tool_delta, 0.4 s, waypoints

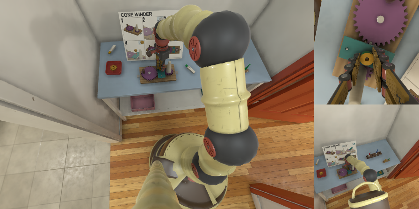R 27 708 538, 0 100 -1, -49 1 87, 25. Camera 786, 0 93 36, 100 0 0

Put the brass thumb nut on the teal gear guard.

R500500501499500599475
